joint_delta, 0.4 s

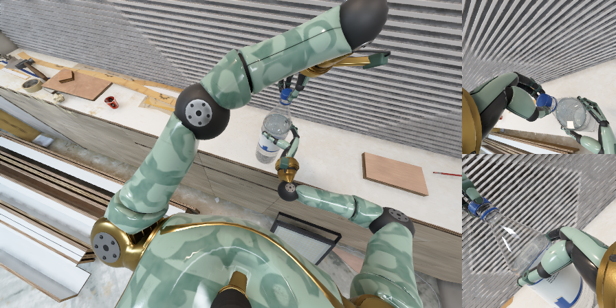R joints 68 33 81 120 -29 78 7, 467 -12 1093, 64 77 0, 77 -64 1, 81, tips 13 -7 104, 17 88 105, 3 86 105. L joints 129 -14 74 39 96 99 -103, 470 -5 1224, 0 0 -100, -85 -53 0, 22, tips 12 -22 104, 20 -58 105, 4 -57 105. Torso joints 762. Camera 119 18 1485, 46 17 -87, 34 -94 0

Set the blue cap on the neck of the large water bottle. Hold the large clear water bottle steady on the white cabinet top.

R500497502495509495501485t503544499i498469503m500477498 L493513498534498490522485t505467485i497518493m500517493
